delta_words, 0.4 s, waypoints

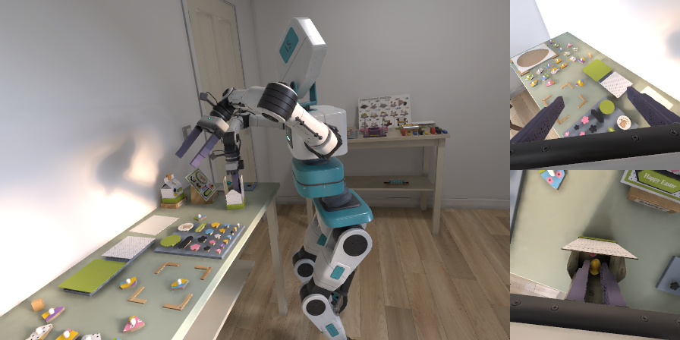R -136 475 1206, 0 100 0, 7 0 100, 22. L -255 212 922, -67 65 -37, -54 -8 84, 128. Base. Camera 1377, -4 29 96, 99 12 0

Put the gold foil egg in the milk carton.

R down 25 tipaway 0 open 6 L right 0
